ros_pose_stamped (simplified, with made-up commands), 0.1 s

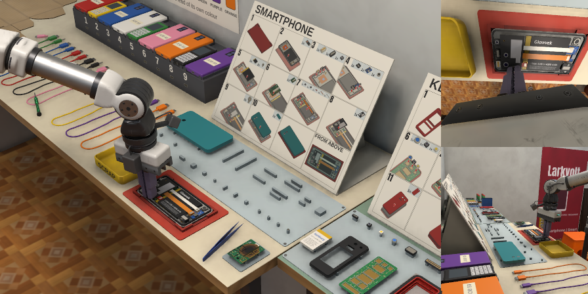R 660 -45 25, 3 -2 -100, 1 -100 2, 3. Camera -232 -897 949, 67 49 -56, 57 -82 -5
pose: {position: {x: 0.6597, y: -0.0448, z: 0.0246}, orientation: {x: 1.000, y: 0.004, z: 0.013, w: 0.010}}
gripper: {position: 0.0032}

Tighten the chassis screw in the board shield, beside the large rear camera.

pose: {position: {x: 0.6596, y: -0.0458, z: 0.0236}, orientation: {x: 1.000, y: 0.004, z: 0.009, w: 0.009}}
gripper: {position: 0.0132}
